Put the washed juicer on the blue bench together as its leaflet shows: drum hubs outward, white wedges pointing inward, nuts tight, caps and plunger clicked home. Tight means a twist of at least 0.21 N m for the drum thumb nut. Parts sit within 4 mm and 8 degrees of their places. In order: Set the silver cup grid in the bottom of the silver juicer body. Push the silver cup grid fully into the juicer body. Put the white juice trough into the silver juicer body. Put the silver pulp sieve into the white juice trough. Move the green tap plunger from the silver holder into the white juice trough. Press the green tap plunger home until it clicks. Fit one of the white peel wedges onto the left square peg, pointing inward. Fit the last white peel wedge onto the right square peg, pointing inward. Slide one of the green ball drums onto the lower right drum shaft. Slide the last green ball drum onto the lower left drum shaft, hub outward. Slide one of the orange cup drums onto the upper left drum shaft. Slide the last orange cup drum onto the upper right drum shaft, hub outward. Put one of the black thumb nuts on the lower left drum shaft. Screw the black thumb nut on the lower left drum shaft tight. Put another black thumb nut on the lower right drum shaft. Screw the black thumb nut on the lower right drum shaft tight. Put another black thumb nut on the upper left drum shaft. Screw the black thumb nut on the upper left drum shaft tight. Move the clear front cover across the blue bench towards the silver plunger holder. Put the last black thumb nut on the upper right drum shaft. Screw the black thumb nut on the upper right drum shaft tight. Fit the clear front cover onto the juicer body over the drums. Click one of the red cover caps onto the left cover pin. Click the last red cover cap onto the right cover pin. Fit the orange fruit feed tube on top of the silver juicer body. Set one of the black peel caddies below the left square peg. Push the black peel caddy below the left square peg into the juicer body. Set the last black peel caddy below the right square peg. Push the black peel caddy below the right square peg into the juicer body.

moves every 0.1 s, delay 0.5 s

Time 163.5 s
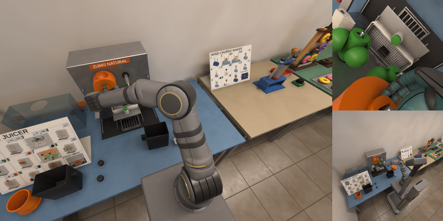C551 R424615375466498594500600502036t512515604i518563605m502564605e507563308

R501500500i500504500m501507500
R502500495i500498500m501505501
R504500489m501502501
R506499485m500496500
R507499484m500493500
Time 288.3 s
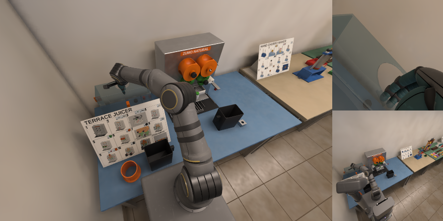C551 R438630391500600500464500593023t513524604i518559605m503560606e509571318

R507435489
R509432487
R510431484
R511430481
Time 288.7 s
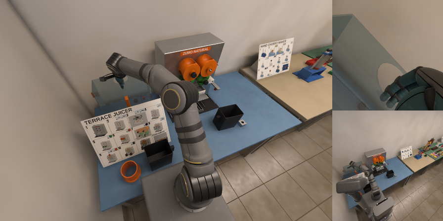C551 R439618390500600500464500593023t513524604i518559605m503560606e510568315

R512432477
R515436471501499500500
R518442465
R521452457
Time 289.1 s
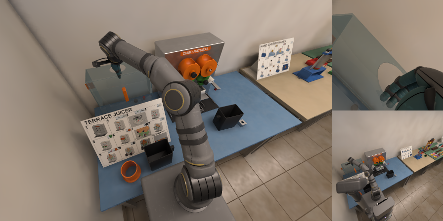C551 R441597386500600500464500593023t513524604i518559605m503560606e511565312

R524463451
R524476450
R522485453
R519492459500501499500
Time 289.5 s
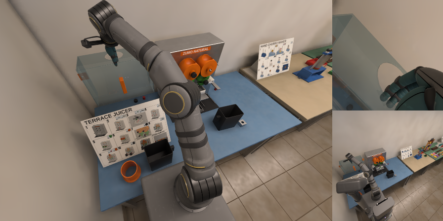C551 R444576379500600500464500593023t513524604i518559605m503560606e510562308

R517496464
R515498469
R514498473
R513498477
